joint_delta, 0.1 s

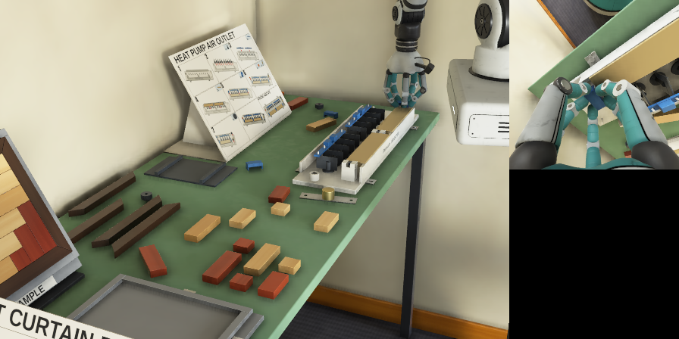R joints 70 46 97 0 37 -55, 248 -521 68, 0 0 -100, 97 -25 0, 28, tips 0 -21 146, 17 -6 145, 15 17 147, -15 17 146, -16 -5 144. Torso joints 741. Base. Camera 284 1420 688, 19 -90 -40, -98 -19 -3

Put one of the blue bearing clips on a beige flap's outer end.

R500500500500499500499t500499500i501500500m500501500r500501500l499500500 B500500500
